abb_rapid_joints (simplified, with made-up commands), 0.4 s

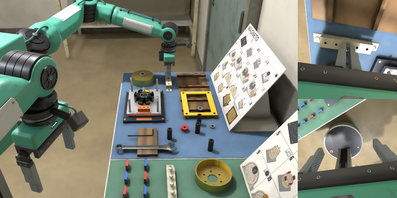R joints 109 40 -80 125 -65 99 -92, 404 -130 284, 0 0 -100, 0 -100 0, 110. L joints 59 95 -74 88 93 -75 11, 417 713 31, 0 0 -100, 31 -95 0, 7. Torso joints 576. Base. Camera 730 -471 731, -27 78 -57, 95 31 -2
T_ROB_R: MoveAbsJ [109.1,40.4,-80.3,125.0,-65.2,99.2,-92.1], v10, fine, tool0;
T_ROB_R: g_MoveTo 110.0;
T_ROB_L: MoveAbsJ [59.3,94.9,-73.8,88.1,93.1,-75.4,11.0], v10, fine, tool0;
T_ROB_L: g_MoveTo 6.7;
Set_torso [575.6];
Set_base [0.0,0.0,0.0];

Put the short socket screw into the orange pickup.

T_ROB_L: MoveAbsJ [60.0,95.4,-72.5,88.8,93.1,-77.3,11.2], v30, fine, tool0;
T_ROB_L: g_MoveTo 0.4;
Set_base [0.1,0.0,0.0];
